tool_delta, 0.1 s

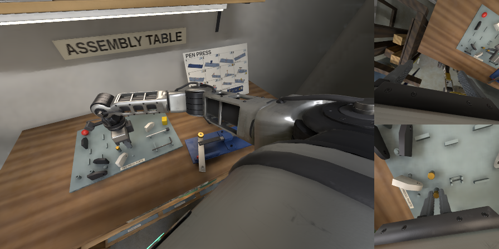R -252 454 299, -1 100 0, -43 0 90, 12. L -530 94 10, 0 100 0, 79 0 62, 110. Base. Head -38 48. Camera 1344, 0 74 67, 100 0 0

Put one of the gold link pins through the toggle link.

R500500489500500500488 B500500500
